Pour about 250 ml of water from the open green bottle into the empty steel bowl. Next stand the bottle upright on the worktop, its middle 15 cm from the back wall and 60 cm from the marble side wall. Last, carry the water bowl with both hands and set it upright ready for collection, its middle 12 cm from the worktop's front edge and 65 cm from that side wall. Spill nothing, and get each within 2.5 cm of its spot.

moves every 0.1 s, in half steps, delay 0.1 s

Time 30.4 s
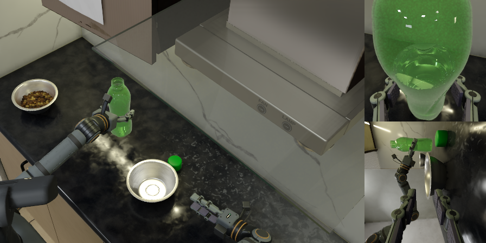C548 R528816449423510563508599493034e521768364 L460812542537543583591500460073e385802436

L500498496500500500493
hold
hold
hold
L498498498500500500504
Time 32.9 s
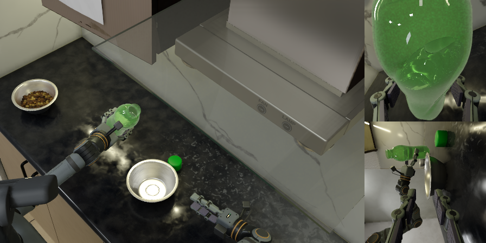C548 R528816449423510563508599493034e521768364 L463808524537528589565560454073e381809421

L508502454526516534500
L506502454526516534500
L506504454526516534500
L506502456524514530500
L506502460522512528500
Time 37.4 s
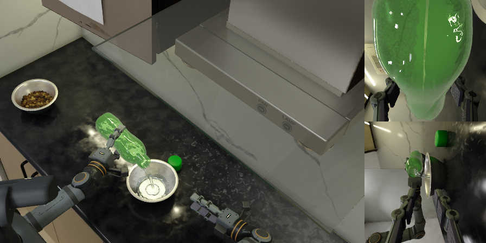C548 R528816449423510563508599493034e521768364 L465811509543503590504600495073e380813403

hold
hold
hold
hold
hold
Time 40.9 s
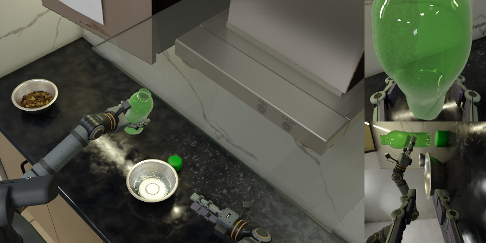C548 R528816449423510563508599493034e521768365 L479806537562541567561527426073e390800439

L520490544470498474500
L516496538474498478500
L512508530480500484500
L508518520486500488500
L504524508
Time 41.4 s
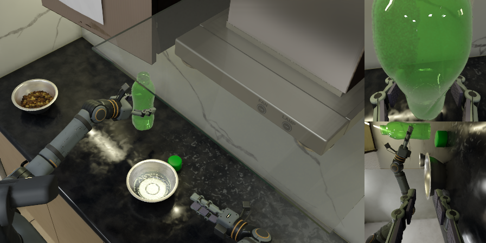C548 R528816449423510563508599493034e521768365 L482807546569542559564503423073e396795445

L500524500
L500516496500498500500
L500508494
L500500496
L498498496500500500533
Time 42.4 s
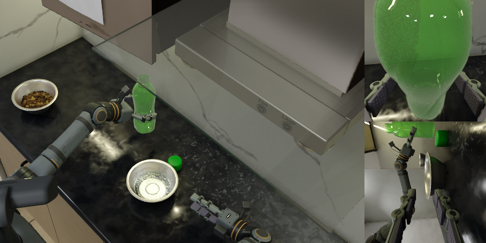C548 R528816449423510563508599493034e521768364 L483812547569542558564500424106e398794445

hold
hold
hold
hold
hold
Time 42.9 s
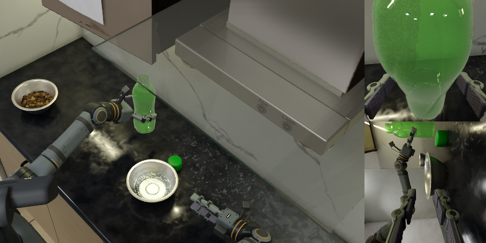C548 R528816449423510563508599493034e521768364 L483812547569543558564500424106e398794445

hold
hold
hold
hold
hold
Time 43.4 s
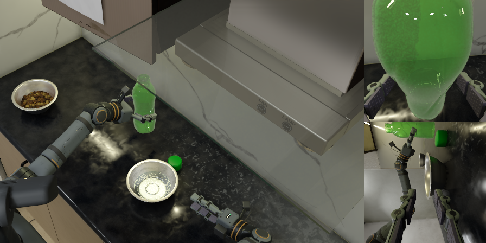C548 R528816449423510563508599493034e521768365 L483812547569543558564500424106e398794445

hold
hold
hold
hold
hold
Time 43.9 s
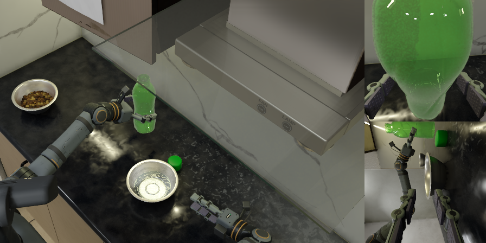C548 R528816449423510563508599493034e521768364 L483812547569543558564500424106e398794445

hold
hold
hold
hold
hold
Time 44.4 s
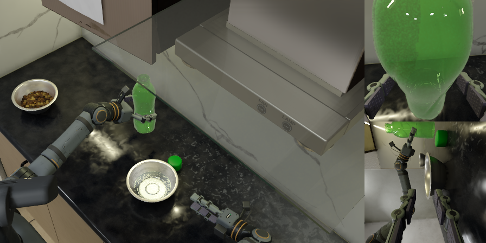C548 R528816449423510563508599493034e521768364 L483812547569543558564500424106e398794445

hold
hold
hold
hold
hold
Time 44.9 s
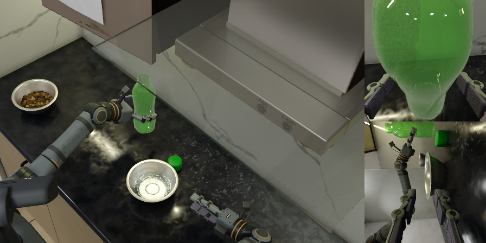C548 R528816449423510563508599493034e521768364 L483812547569543558564500424106e398794445

hold
hold
hold
hold
hold
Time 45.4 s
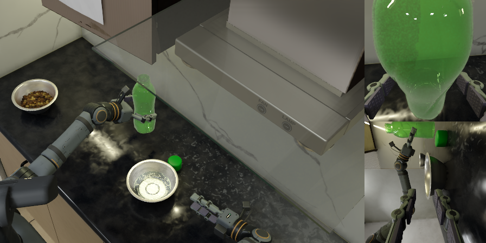C548 R528816449423510563508599493034e521768364 L483812547569543558564500424106e398794445

hold
hold
hold
hold
hold
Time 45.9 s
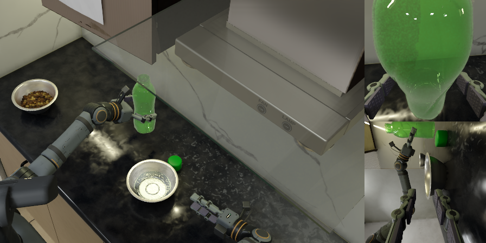C548 R528816449423510563508599493034e521768364 L483812547569543558564500424106e398794445

hold
hold
hold
hold
hold
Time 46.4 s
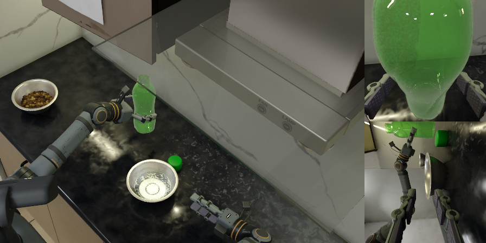C548 R528816449423510563508599493034e521768364 L483812547569543558564500424106e398794445

hold
hold
hold
hold
hold
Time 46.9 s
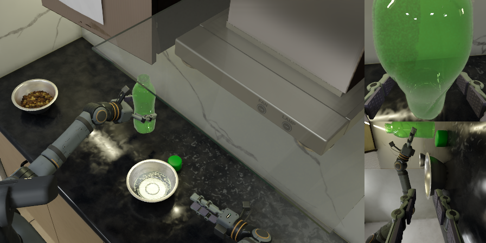C548 R528816449423510563508599493034e521768364 L483812547569543558564500424106e398794445

hold
hold
hold
hold
hold
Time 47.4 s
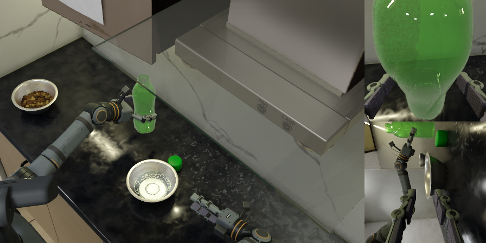C548 R528816449423510563508599493034e521768364 L483812547569543558564500424106e398794445

hold
hold
hold
hold
hold
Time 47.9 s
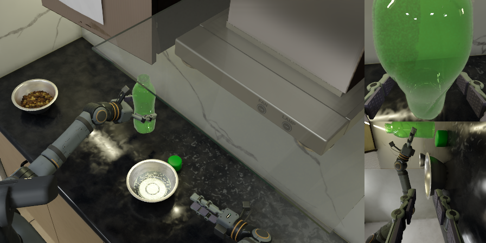C548 R528816449423510563508599493034e521768364 L483812547569543558564500424106e398794445

hold
hold
hold
hold
hold
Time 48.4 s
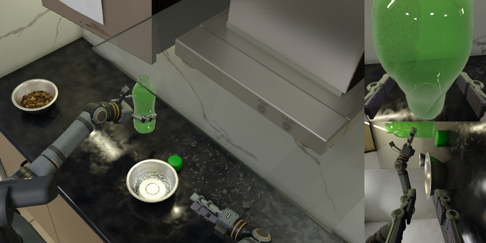C548 R528816449423510563508599493034e521768364 L483812547569543558564500424106e398794445

hold
hold
hold
hold
hold
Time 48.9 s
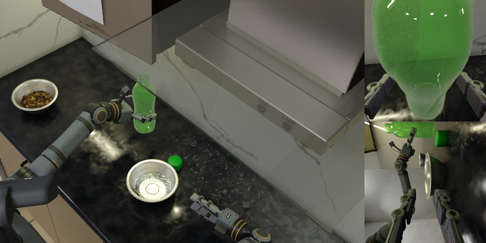C548 R528816449423510563508599493034e521768364 L483812547569543558564500424106e398794445

hold
hold
hold
hold
hold
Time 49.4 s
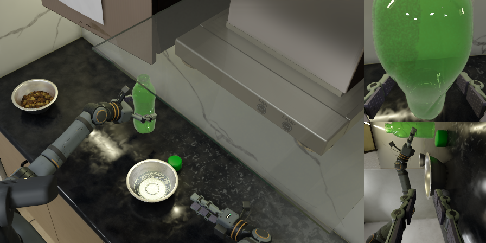C548 R528816449423510563508599493034e521768364 L483812547569543558564500424106e398794445

hold
hold
hold
hold
hold
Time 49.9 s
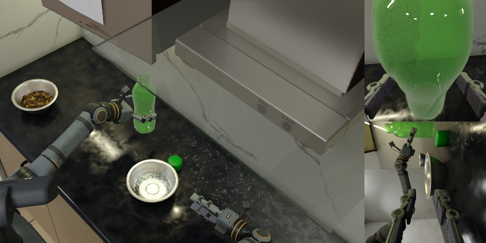C548 R528816449423510563508599493034e521768364 L483812547569543558564500424106e398794445

hold
hold
hold
hold
hold
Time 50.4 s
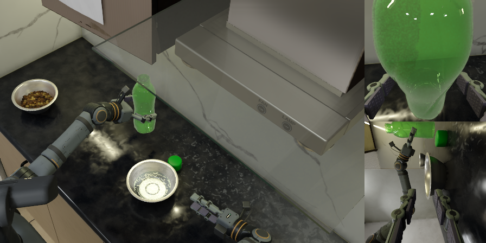C548 R528816449423510563508599493034e521768364 L483812547569543558564500424106e398794445

hold
hold
hold
hold
hold
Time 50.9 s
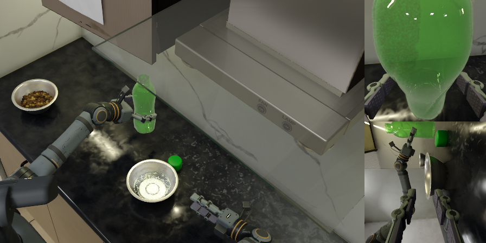C548 R528816449423510563508599493034e521768364 L483812547569543558564500424106e398794445

hold
hold
hold
hold
hold
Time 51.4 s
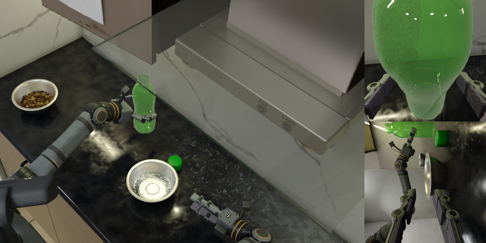C548 R528816449423510563508599493034e521768364 L483812547569543558564500424106e398794445

hold
hold
hold
hold
hold
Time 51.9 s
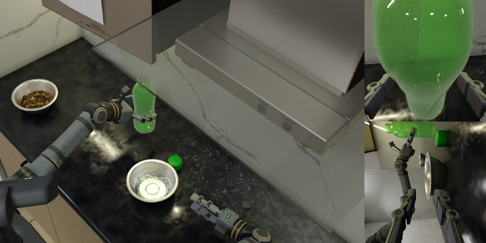C548 R528816449423510563508599493034e521768364 L483812547569543558564500424106e398794445

hold
hold
hold
hold
hold
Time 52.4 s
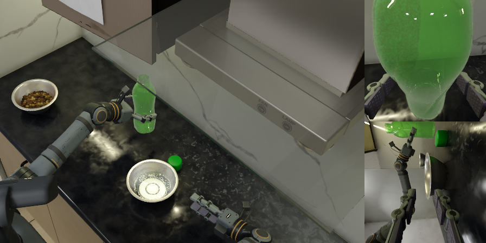C548 R528816449423510563508599493034e521768364 L483812547569543558564500424106e398794445

hold
hold
hold
hold
hold
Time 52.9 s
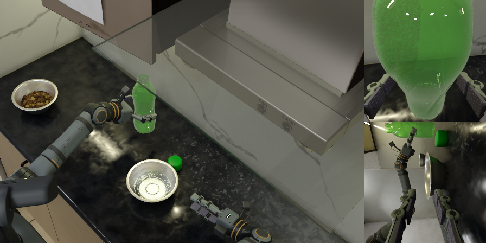C548 R528816449423510563508599493034e521768364 L483812547569543558564500424106e398794445

hold
hold
hold
hold
hold
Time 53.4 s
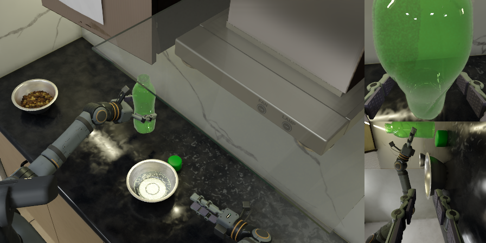C548 R528816449423510563508599493034e521768364 L483812547569543558564500424106e398794445

hold
hold
hold
hold
hold
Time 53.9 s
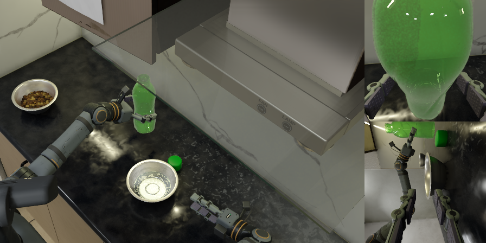C548 R528816449423510563508599493034e521768364 L483812547569543558564500424106e398794445

hold
hold
hold
hold
hold
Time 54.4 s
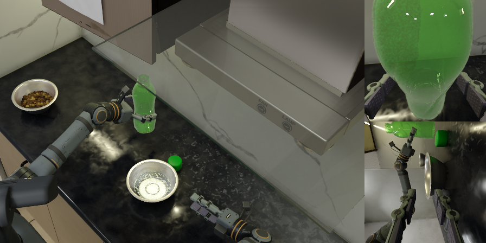C548 R528816449423510563508599493034e521768364 L483812547569543558564500424106e398794445

hold
hold
hold
hold
hold
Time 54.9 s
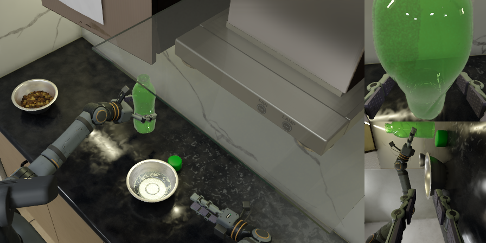C548 R528816449423510563508599493034e521768364 L483812547569543558564500424106e398794445

hold
hold
hold
hold
hold
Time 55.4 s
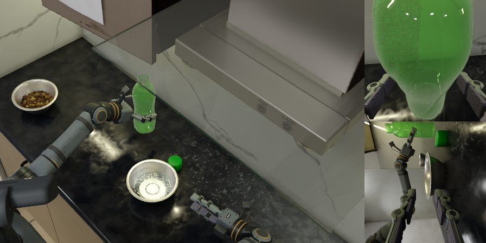C548 R528816449423510563508599493034e521768364 L483812547569543558564500424106e398794445

hold
hold
hold
hold
hold
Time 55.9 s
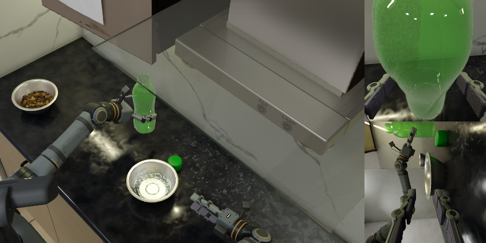C548 R528816449423510563508599493034e521768364 L483812547569543558564500424106e398794445

hold
hold
hold
hold
hold
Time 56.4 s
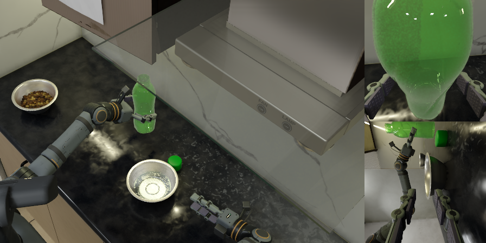C548 R528816449423510563508599493034e521768364 L483812547569543558564500424106e398794445

hold
hold
hold
hold
hold
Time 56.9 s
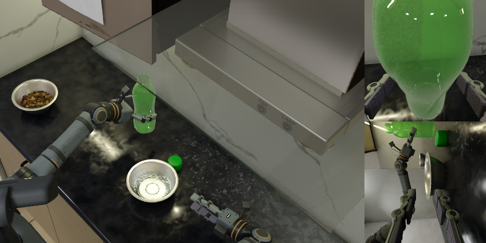C548 R528816449423510563508599493034e521768364 L483812547569543558564500424106e398794445

hold
hold
hold
hold
hold
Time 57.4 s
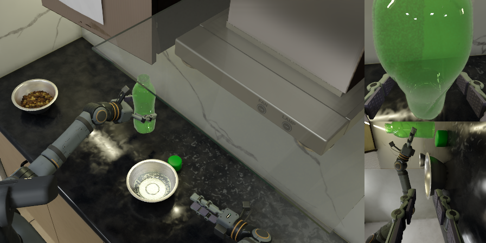C548 R528816449423510563508599493034e521768364 L483812547569543558564500424106e398794445

L492492492
L482486482500500500494
L466476468
L454470456500500500462
L448466446496502502500
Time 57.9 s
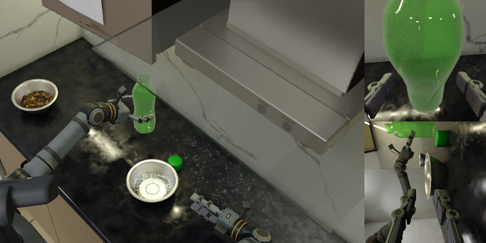C548 R528816449423510563508599493034e521768365 L478809543569543558565500424097e391796444

L450468438490504504460
L464478434480508508460
L480488434472510512469
L496498438466512516500
L506504438462514518500
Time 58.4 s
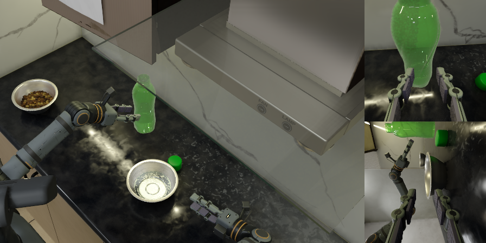C548 R528816448423510563508599493034e521768364 L471805529568555548561492421040e378794444

L508506440460514518500
L508506438460514518500
L508504438460514518500
L508506438460514518500
R494496496 L508506438460514518500
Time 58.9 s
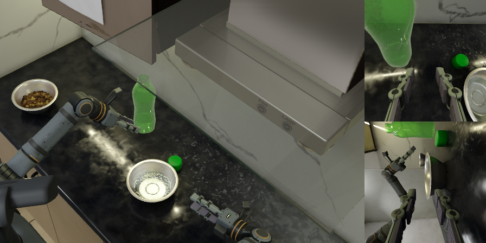C548 R528816449423510563508599493034e521768364 L472807518564573525556478420040e383792446

R490500498 L508506438460514518500
R482502502500498500500 L508504436458514520500
R476506504500498500497 L508504436458514520500
R470508508 L508504438460514518500
R468510510 L508504440462514518500
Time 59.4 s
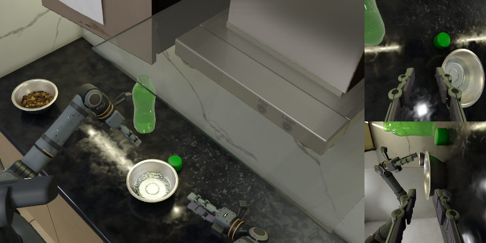C548 R525818450422510562508599493031e519769365 L474809504553585491552460425040e397790449

R466510510500498500500 L508502444464512516500
R470508506 L506500450468510514500
R478506502 L504500462476508512500
R484502500 L502500472484506508500
hold
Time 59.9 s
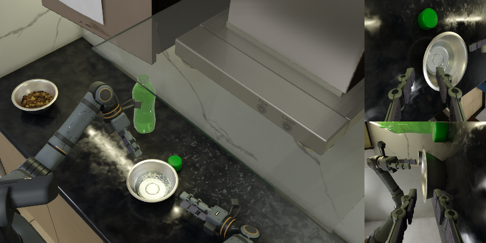C548 R520820453422510562508599493031e517771367 L476810494542585469551449431040e406788450

hold
hold
hold
hold
hold
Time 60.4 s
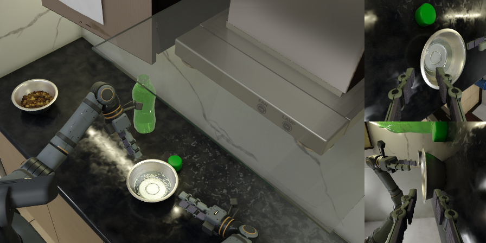C548 R519821453422511562508599493031e517771367 L476810494542585468551449431040e406788450

hold
hold
hold
hold
hold
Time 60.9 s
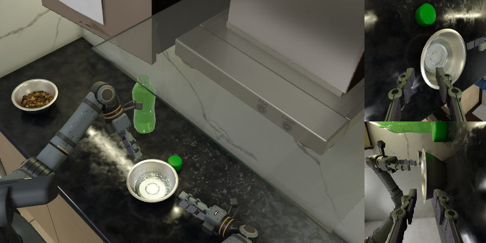C548 R519821453422511562508599493031e517771367 L476810494542585468551449431040e406788450

hold
hold
hold
hold
hold
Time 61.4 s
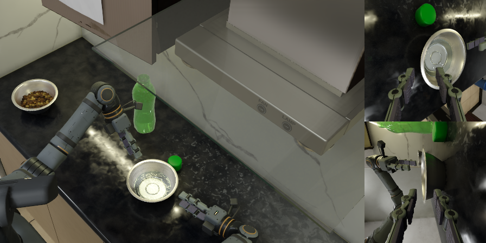C548 R520821453422511562508599493031e517771367 L476810494542585468551449431040e406788450

hold
hold
hold
hold
hold
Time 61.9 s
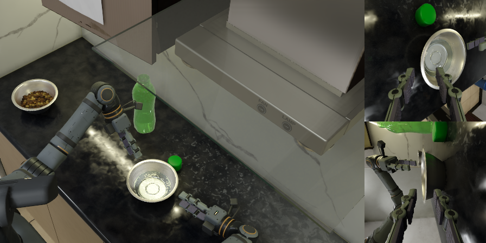C548 R520821453422511562508599493031e517771367 L476810494542585468551449431040e406788450

hold
hold
hold
hold
hold
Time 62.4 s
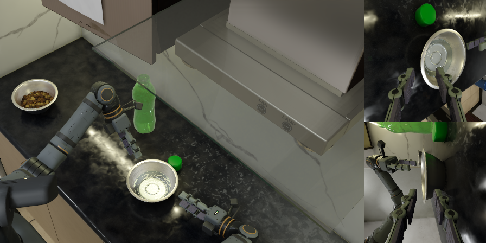C548 R519821453422511562508599493031e517771367 L476810494542585468551449431040e406788450

hold
hold
hold
hold
hold
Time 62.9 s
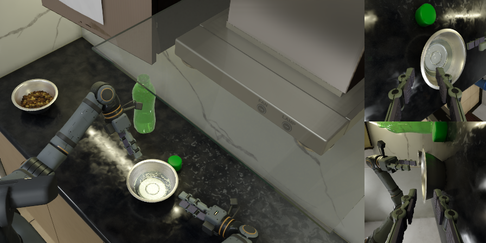C548 R519821453422511562508599493031e517771367 L476810494542585468551449431040e406788450

hold
hold
hold
hold
hold
